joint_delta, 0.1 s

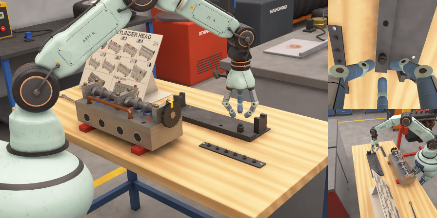R joints 40 42 74 7 57 -6, 445 -390 89, 0 1 -100, 79 -62 -1, 32, tips 0 -24 146, 20 12 146, -21 12 146. Torso joints 244. Base. Camera -793 -885 655, 78 50 -38, 51 -86 -6

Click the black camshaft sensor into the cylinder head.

R499501503500494501501t500500500i500501500m500500500 B500500500
